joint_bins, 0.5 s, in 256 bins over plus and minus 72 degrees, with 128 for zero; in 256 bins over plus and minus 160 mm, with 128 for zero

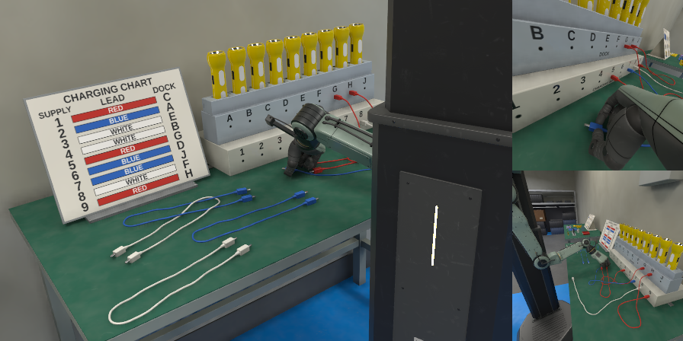R joints -92 6 99 -34 -76 88, 161 556 0, -9 41 -91, 98 22 1, 0, tips 21 42 128, 25 69 131, 8 53 83, -14 49 74. Torso joints 632. Base. Camera -892 -285 599, 67 62 -40, 66 -75 -7

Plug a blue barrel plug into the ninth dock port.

128 128 128 128 128 127 0 126 119 133 126 137 135 129 128 126 128 129 127 128 128 128 128
